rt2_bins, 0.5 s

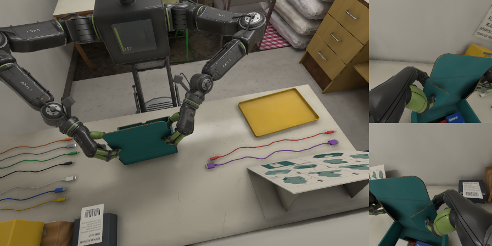R 558 -109 173, -4 78 -62, 100 5 -1, 12, tips 15 38 121, 22 64 124, 6 64 122, -9 40 62, -21 39 56. L 548 61 174, 4 -79 -61, -100 -6 0, 11, tips 15 -38 120, 22 -64 123, 6 -64 122, -10 -40 61, -21 -40 56. Base. Camera 870 105 755, -52 5 -85, 17 98 -5

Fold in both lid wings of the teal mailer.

0 129 133 128 128 128 128 255 128 132 127 127 123 127 128 123 128 128 129 126 128 129 126 130 123 127 128 128 128 255 128 122 127 128 134 127 128 133 128 128 127 125 127 127 125 128 128 128
